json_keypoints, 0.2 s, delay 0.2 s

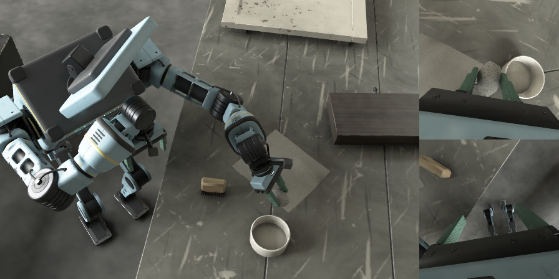R 430 31 204, 0 0 -100, 0 -100 0, 110. L 746 303 94, 52 20 -83, 35 -94 0, 48. Camera 1145 -325 1347, -45 38 -80, 63 77 1
{"right": {"points": [430.1, 30.8, 324.1, 430.1, 96.2, 204.3, 429.9, -33.8, 203.9]}, "left": {"points": [684.0, 279.4, 193.9, 758.4, 271.3, 94.1, 734.5, 334.9, 94.3]}}

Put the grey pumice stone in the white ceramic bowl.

{"left": {"points": [734.3, 226.0, 190.0, 803.6, 200.3, 91.2, 800.0, 258.2, 90.6]}}
